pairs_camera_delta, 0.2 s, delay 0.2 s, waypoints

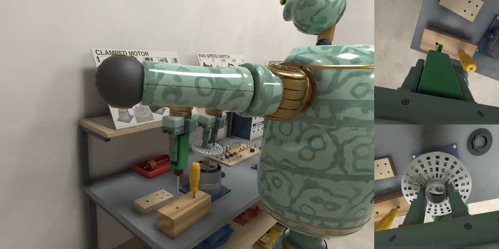R 83 73 1027, -12 93 33, 69 -16 71, 36. L -24 88 789, -5 96 26, 57 -19 80, 43. Base. Camera 548, 5 -96 -27

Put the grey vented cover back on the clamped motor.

R: position x=-2 y=+42 z=+14 rotation rx=-4.6 ry=+0.8 rz=-3.6 grip=-10 | L: position x=+1 y=+0 z=+1 rotation rx=+0.2 ry=+0.1 rz=+0.0 grip=-10 | base forward=+0 left=+0 turn_left=+0.0
